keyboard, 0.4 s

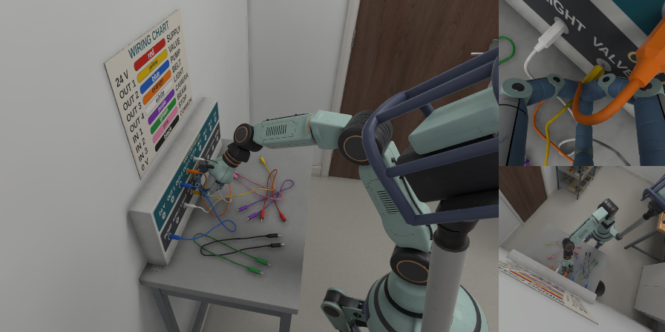R -169 754 765, -63 75 -17, -10 13 99, 1, tips 0 -9 134, 7 3 130, -6 7 135. Base. Camera 829, -1 64 77, 100 2 0

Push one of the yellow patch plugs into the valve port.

> a14 w4 i2 e4 j6 x1
